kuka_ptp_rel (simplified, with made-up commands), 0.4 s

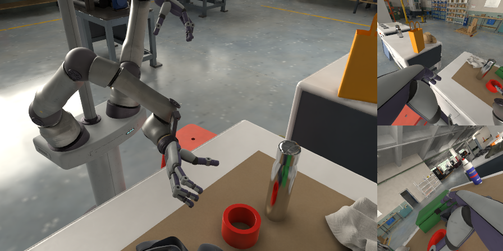R joints -20 47 92 54 -61 28, 715 -156 172, 94 24 -25, 26 -96 6, 106, tips 17 -14 133, 29 123 130, 5 128 127, -19 132 123. L joints -57 -13 110 -45 81 120, 341 166 411, 30 -48 -82, -63 -75 20, 106, tips 17 12 136, 28 -115 137, 5 -116 138, -18 -116 134. Camera 1034 -663 738, -50 66 -56, 80 60 0

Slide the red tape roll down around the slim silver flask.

R: PTP_REL {A1 -3.49, A2 6.39, A3 -6.70, A4 13.32, A5 -7.91, A6 -8.80}
R: SET_thumb({thumb_x -0.1, thumb_y -20.4, thumb_z -8.5})
R: SET_index({index_x 0.5, index_y 12.0, index_z -4.1})
R: SET_middle({middle_x 0.0, middle_y 6.8, middle_z -1.0})
